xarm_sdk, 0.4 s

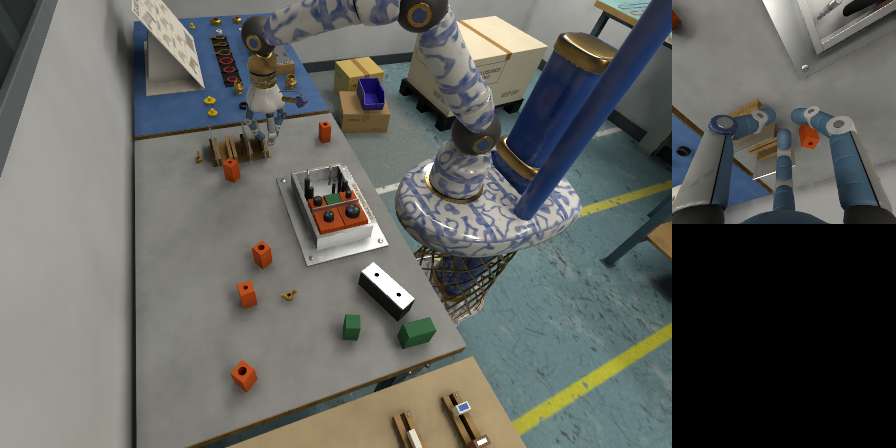R 522 -217 123, 0 0 -100, 86 51 0, 21, tips 0 -19 146, 16 9 146, -15 9 146. Base. Camera 653 561 705, -26 -59 -77, -94 33 7
arm.set_servo_cartesian([522.1, -217.2, 122.9, -179.8, 0.1, 120.7])
arm.set_gripper_position(125)
arm.move_thumb(0.0, -19.4, 146.3)
arm.move_index(15.5, 9.1, 146.2)
arm.move_middle(-15.5, 9.2, 146.0)
base.move(0.0, 0.0, 0.0)

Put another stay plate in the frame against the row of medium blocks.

arm.set_servo_cartesian([565.1, -301.5, 115.2, -180.2, 0.3, 97.1])
arm.set_gripper_position(141)
arm.move_thumb(0.0, -19.8, 146.7)
arm.move_index(17.2, 10.4, 146.9)
arm.move_middle(-17.1, 10.4, 146.7)
base.move(0.1, 0.1, 0.0)
